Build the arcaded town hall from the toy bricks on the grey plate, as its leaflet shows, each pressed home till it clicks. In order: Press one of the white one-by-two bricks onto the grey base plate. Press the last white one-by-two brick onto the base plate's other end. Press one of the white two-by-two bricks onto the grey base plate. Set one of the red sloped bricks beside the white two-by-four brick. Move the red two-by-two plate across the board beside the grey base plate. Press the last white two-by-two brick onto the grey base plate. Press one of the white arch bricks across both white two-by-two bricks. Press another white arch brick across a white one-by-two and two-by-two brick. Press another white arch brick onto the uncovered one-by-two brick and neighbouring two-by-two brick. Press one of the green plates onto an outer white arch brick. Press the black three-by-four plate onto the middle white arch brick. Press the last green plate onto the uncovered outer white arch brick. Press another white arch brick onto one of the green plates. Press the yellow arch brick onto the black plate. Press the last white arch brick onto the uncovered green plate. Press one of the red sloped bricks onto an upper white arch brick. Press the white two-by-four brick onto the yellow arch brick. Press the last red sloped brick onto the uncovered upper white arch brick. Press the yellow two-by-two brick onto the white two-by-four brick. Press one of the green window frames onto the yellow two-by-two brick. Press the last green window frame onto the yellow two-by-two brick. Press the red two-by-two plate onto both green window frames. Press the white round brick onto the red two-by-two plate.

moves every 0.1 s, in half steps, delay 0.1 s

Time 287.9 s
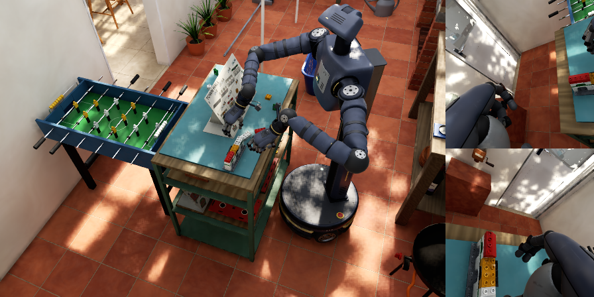C549 R486835576499600500416499446060t515509624i523585626m506584625r490540566l479539559e520790669 L516807518500600500599500513035t515488611i515419612m506457574r490460566l479461559e600772468

R532518559501558498500t500506500i500497500m500496500
R531526557501558498500t500499500i500499500m500500499r500500501
R529534556501560498500m500501500
R528542553501560498500e511532496
R527550546501558498500e511534490
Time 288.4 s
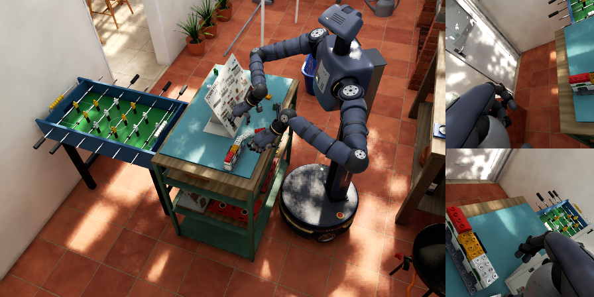C549 R495841592499600499400499499056t515512624i523582626m506583625r490540566l479539559e523795674 L516807518500600500599500513035t515488611i515419612m506457574r490460566l479461559e600772468

R523556540503558499500
R519562534504558497500
R516566527501560498500
R510568520500560500500
R508566515501556498500e515532463
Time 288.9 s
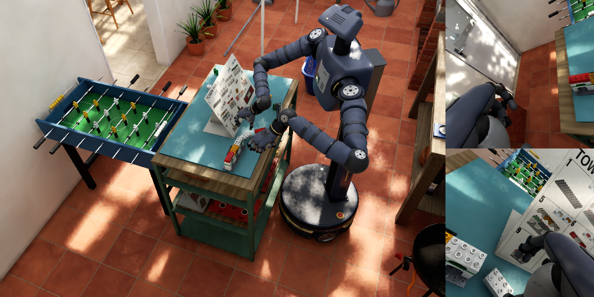C549 R500857602500600500415500553056t515511624i523582626m506583625r490540566l479539559e527807670 L516807518500600500599500513035t515488611i515419612m506457574r490460566l479461559e600772468

R506556507501544498500e506512469
R501542503500530500500e505510476 L500500500
R502524501500514500500
hold
R500498500500500500500
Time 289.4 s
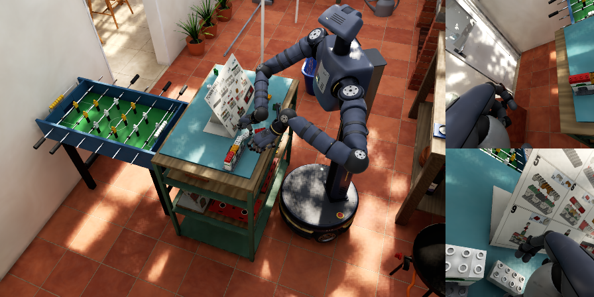C549 R501868603500600500434500575056t515511624i523582626m506583625r490540566l479539559e530813663 L516807518500600500599500513035t515488611i515419612m506457574r490460566l479461559e600772468

R500498500
hold
R500500500
R500512500t500508500i500492500m500491500
R500532500t500512500i500489500m500488500
R500538500t500512500i500488500m500488500
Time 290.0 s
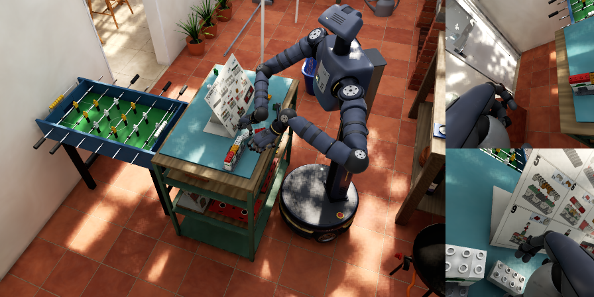C549 R501869603500600500434500575054t515513624i523581626m506581625r490540566l479539559e530814663 L516807518500600500599500513035t515488611i515419612m506457574r490460566l479461559e600772468

R500528500t500511500i500487500m500488500
R500514500t500510500i500488500m500488500
Rt500507500i500498500m500494500
Rt501510497i499494497m500495497r500500499l500500499
R501504498t502523492i498488495m499490494r500500497l500500497
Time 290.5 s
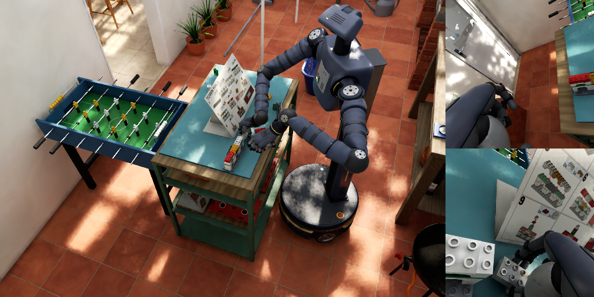C549 R500875603500600500434500575028t515524625i524567627m506567627r490540566l479539559e532816662 L516807518500600500599500513035t515488611i515419612m506457574r490460566l479461559e600772468

R500494500t503531488i498483494m499485493l501500497
R502476501r500500497
R500450500500496500500t504531488i498482495m500484494r500500497l501501498e484474506
R496424494500490500500r500500497l500500498e465442508
R490408480500482500500r500500497l500500498e450408494
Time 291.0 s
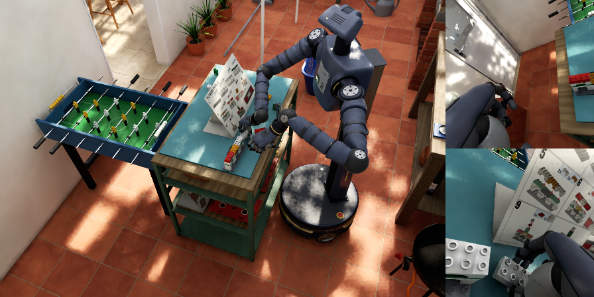C549 R501869603500600500433500575026t515526624i524567625m506567625r490540562l479540556e530813663 L515807518500600500599500513035t515488611i515419612m506457574r490460566l479461559e600772468

R480400457500476500500r500500497l500500498e446380474
R469406434500472500500e460388454
R461422415501472498500r500501497l500501498e480422435
R456450402501472498500e497456423
R451476393500472500500e510482414
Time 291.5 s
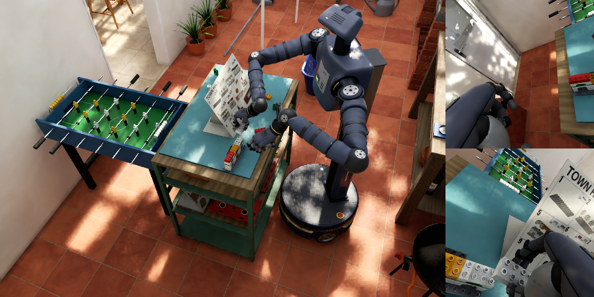C549 R494845589500600500419500558026t515526624i524566626m507567625r491540558l479540553e520787654 L516807518500600500599500513035t515488611i515419612m506457574r490460566l479461559e600772468

R457512409499476502500r499501499l500501499e517506426
R473550441499482502500
R485564471499488502500
R494556493r500502499e515546492
R499538502e512540503
